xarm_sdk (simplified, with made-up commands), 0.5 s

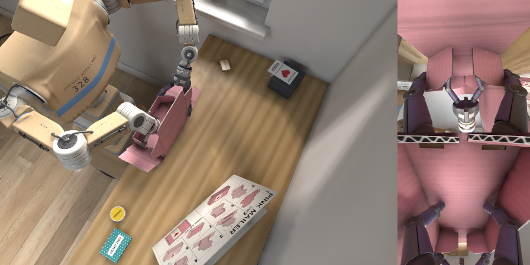R 415 -38 19, -1 30 -96, -100 2 2, 75, tips 0 -45 146, 0 47 147. L 416 71 40, 1 -75 -66, 100 0 1, 126, tips 0 81 142, 0 -76 144. Base. Camera 755 -367 1152, -15 32 -93, 89 45 1
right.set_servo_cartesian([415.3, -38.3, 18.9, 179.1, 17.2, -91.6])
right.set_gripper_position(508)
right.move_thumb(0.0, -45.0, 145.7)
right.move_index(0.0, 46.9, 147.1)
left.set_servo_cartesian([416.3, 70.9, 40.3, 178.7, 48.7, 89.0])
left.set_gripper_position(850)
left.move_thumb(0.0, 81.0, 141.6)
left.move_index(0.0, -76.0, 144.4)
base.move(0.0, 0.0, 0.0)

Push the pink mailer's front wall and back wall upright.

right.set_servo_cartesian([415.5, -43.4, 70.8, 180.1, 17.0, -90.3])
right.set_gripper_position(369)
right.move_thumb(0.0, -35.2, 145.9)
right.move_index(0.0, 35.1, 146.6)
left.set_servo_cartesian([418.4, 71.9, 39.0, 179.8, 48.6, 89.7])
left.set_gripper_position(845)
left.move_thumb(0.0, 73.6, 144.9)
left.move_index(0.0, -55.0, 150.5)
